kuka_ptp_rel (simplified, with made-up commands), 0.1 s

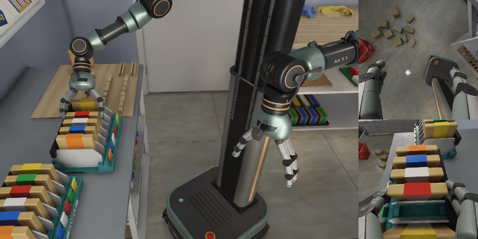R joints 0 20 70 69 -60 3, 473 -254 128, 37 60 -71, 85 -52 0, 109, tips 0 -65 146, 12 61 146, -12 61 147. L joints -49 17 136 0 -80 116, 204 308 222, 16 16 -98, 21 -97 -12, 126, tips 0 75 145, 12 -74 147, -12 -74 147. Torso joints 935. Base. Camera 621 559 741, -43 -63 -65, -82 57 0

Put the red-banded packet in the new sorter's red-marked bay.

R: GRIP(112.0)
R: SET_thumb({thumb_x 0.0, thumb_y -1.5, thumb_z -0.4})
R: SET_index({index_x 0.0, index_y 1.2, index_z -0.1})
R: SET_middle({middle_x 0.0, middle_y 1.3, middle_z -0.1})
